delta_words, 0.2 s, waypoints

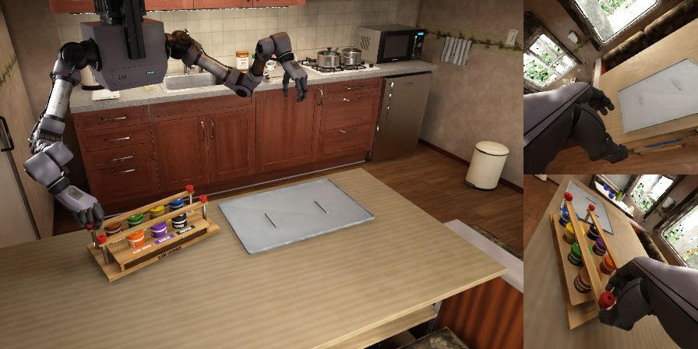R -536 710 972, 0 100 -2, 99 0 -15, 32, tips 15 23 124, 23 70 125, 5 70 125, -11 40 66, -27 37 59. L 131 459 1517, 0 100 0, -64 0 77, 66, tips 15 -6 125, 24 -88 125, 5 -87 126, -11 -40 66, -27 -38 59. Base. Camera 1673, 0 48 88, 100 -1 0

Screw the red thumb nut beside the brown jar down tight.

R up 1 tipaway 1 ccw 27 tipright 1 close 1t500501500i500499500m500498500r500500500l500500500 L right 0t500500500i500499500m500500499r500500499l500500500 B500500500
